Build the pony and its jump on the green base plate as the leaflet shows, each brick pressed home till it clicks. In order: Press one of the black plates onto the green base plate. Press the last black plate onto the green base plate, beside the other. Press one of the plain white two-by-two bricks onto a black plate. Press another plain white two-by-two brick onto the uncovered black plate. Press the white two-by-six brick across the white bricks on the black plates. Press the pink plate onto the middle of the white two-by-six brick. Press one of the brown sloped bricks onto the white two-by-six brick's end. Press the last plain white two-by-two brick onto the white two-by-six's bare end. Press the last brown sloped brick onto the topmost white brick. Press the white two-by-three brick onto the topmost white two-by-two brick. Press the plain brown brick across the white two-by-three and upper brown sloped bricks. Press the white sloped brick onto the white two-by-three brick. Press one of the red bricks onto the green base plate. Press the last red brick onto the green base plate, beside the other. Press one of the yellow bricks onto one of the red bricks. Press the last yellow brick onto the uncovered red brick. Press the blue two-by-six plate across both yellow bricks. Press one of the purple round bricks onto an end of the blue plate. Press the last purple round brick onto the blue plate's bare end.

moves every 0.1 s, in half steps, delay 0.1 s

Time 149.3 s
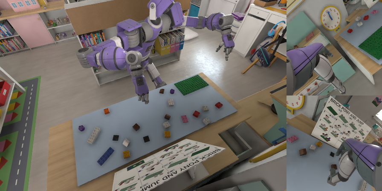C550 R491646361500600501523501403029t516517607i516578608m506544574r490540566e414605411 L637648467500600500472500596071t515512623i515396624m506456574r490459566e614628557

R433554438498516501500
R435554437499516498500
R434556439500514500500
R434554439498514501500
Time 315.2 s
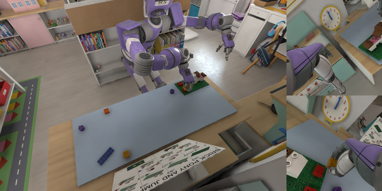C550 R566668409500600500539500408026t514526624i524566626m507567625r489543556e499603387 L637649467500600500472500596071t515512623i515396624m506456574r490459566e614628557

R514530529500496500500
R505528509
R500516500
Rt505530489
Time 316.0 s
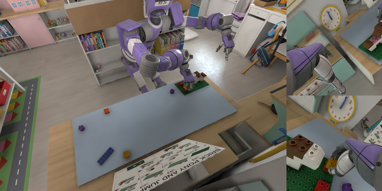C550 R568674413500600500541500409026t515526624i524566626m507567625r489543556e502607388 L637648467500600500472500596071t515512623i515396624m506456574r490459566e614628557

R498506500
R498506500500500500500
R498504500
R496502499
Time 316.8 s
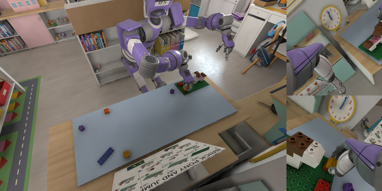C550 R568675413501600499541499409026t515526624i524566626m507567625r489543556e502608388 L637648467500600500472500596071t515512623i515396624m506456574r490459566e614628557

R504502499
R501502496
hold
R498506500
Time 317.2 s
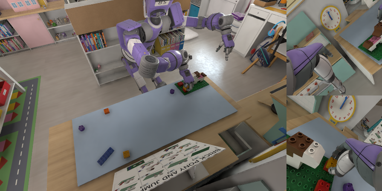C550 R568675413501600500541499409026t515525624i524566626m507566625r489543556e502608388 L637648467500600500472500596071t515512623i515396624m506456574r490459566e614628557

R498514500
R500522500e506506503
R500522500
R500522500
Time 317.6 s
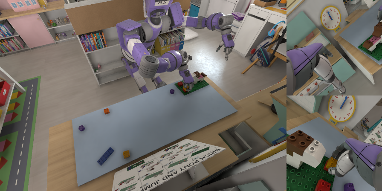C550 R568676413502600499541498409025t515525624i523565625m507566624r489543556e502608388 L637648467500600500472500596071t515512623i515396624m506456574r490459566e614628557

hold
hold
R500514500t502524493i499488497m499490497
R500506500t501508498i500496499m500497499
R500502500t500499500i500501500m500501500
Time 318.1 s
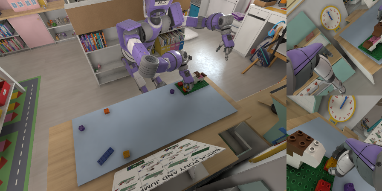C550 R568676413501600499541499409026t515524624i524565626m506566624r489543556e502608388 L637648467500600500472500596071t515512623i515396624m506456574r490459566e614628557

R500498500t500499500
R500486500t500499500i499502500m500502500
R502470500t500498500i500502500m500502500
R502454500t500495500i500507500m500505500r500499502
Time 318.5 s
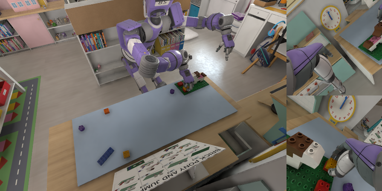C550 R568673413501600500541499409031t515522624i523568626m507569624r489543556e502607388 L637648467500600500472500596071t515512623i515396624m506456574r490459566e614628557

R500450500t500491500i500512500m500511501r500499505e496466499
R500464500r501499505
Rr501499506
Rt500499500r500499505
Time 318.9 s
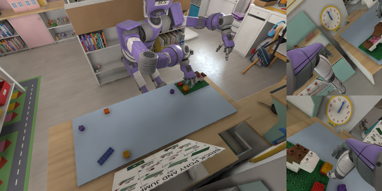C550 R568665413501600500541499409051t515514624i523579626m507579625r490541561e501602388 L637648467500600500472500596071t515512623i515396624m506456574r490459566e614628557

Rr500499504
hold
Rr500500501 B500498498
Rr500500501 B500495495
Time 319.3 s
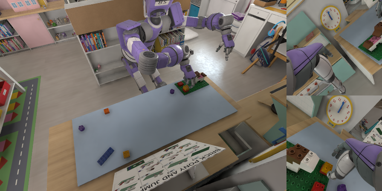C550 R568666413501600500541499409051t514514624i523580626m507580625r490540565e501602387 L637648467500600500473500596071t515512623i515396624m506456574r490459566e614628557

B501492491
B501489487
B501485484
B501482481
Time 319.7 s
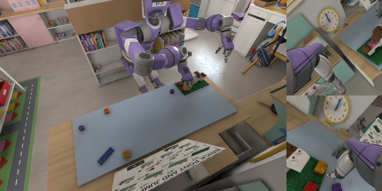C550 R561666407501600500538499407051t514514624i523580626m507580625r490540566e493602384 L632649458500600500476500597071t515512623i515396624m506456574r490459566e612628549

B501479478
B501476474
B501474471
B502472469
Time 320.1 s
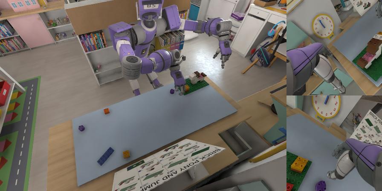C550 R545666395501600499530499405051t514514624i523580626m507580625r490540566e476602378 L620648441500600500484500599071t515512623i515396624m506456574r490459566e608628533

B502470467
B501467464
B501465461
B502464460
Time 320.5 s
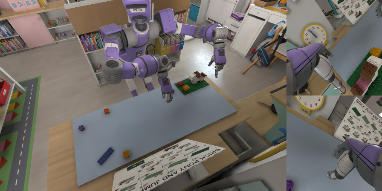C550 R523666381501600499520499402051t514514624i523580626m507580625r490540566e452602371 L602648418500600500494500600071t515512623i515396624m506456574r490459566e599628511

B502463459
B501462459
B501461457
B501461457
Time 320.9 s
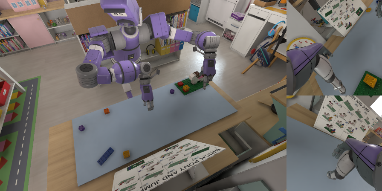C550 R494666367501600499507499400051t514514624i523580626m507580625r490540566e422602366 L577648394500600500507500600071t515512623i515396624m506456574r490459566e586628486

B502462458
B502461458
B502462459
B501463459
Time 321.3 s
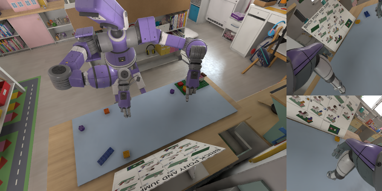C550 R463666357501600499495499400051t514514624i523580626m507580625r490540566e392602365 L549648373500600500520500598071t515512623i515396624m506456574r490459566e571628464

B501463459
B501466463
B502467464
B502469466
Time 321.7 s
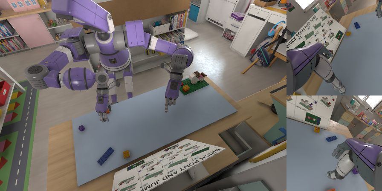C550 R434666352501600499483499401051t514514624i523580626m507580625r490540566e365602368 L522648357500600500531500595071t515512623i515396624m506456574r490459566e553628445

B502470468
B501473471
B501476473
B501479476
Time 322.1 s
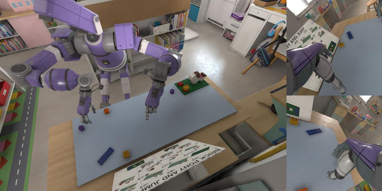C550 R411666350501600499474499403051t514514624i523580626m507580625r490540566e343602373 L499648347500600500540500592071t515512623i515396624m506456574r490459566e538628431

R500500500 B501482480
B501484483
B501487486
B501491490
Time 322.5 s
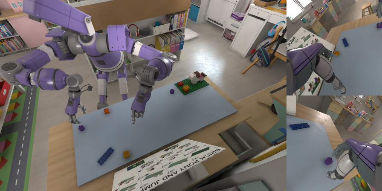C550 R397666349501600499469499405051t514514624i523580626m507580625r490540566e331602376 L485648342500600500545500589071t515512623i515396624m506456574r490459566e529628424

B500495494
hold
hold
hold
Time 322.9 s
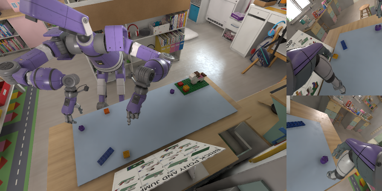C550 R395666350501600499468499405051t514514624i523580626m507580625r490540566e329602377 L483648342500600500546500589071t515512623i515396624m506456574r490459566e527628423

hold
hold
E501500
E513500
E537500
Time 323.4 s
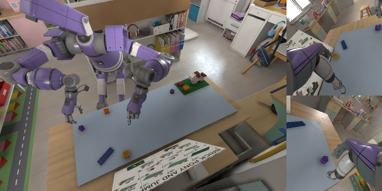C550 R395666350501600499468499405051t514514624i523580626m507580625r490540566e329602377 L483648342500600500546500589071t515512623i515396624m506456574r490459566e527628423

E568500
E600500
E627500
E644500
